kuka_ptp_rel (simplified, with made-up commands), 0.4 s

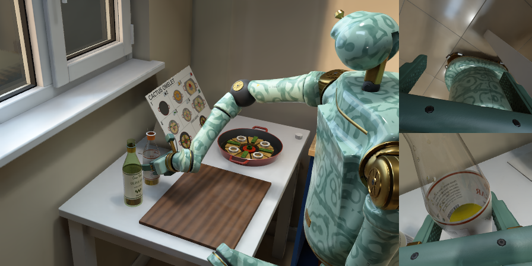R joints 81 35 -122 75 32 -80 -29, 642 -380 846, 74 -53 -42, -59 -81 0, 61. L joints 7 -2 -12 97 40 -122 54, 377 165 709, 0 0 -100, 0 -100 0, 110. Torso joints 337. Base. Camera 442 931 1662, 1 -89 -46, -100 -4 4

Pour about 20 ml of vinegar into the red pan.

R: PTP_REL {A1 -1.33, A2 -1.40, A3 0.02, A4 -3.02, A5 -0.78, A6 1.73, A7 -0.06}
R: GRIP(50.7)
L: PTP_REL {A1 0.10, A2 -0.03, A3 -0.02, A4 -0.15, A5 -0.03, A6 0.01, A7 0.02}
